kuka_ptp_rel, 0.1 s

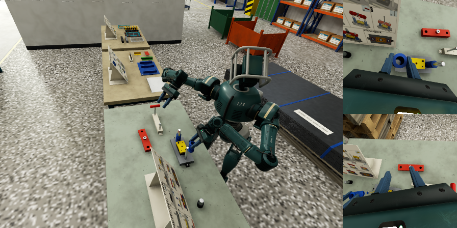R joints 100 69 -64 127 -105 99 62, 442 -303 342, 65 -12 -75, -18 -98 0, 50. L joints 80 24 -73 117 -123 83 52, 457 -27 207, 50 -36 -78, -59 -81 -1, 33. Torso joints 419. Base. Camera 1081 326 1024, -58 -49 -65, -69 73 6

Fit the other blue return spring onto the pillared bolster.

R: PTP_REL {A1 -0.06, A2 0.11, A3 0.00, A4 -0.02, A5 -0.02, A6 -0.11, A7 -0.09}
L: PTP_REL {A1 0.20, A2 -1.62, A3 -0.33, A4 -0.98, A5 -0.13, A6 -0.01, A7 -0.20}
L: GRIP(0.4)
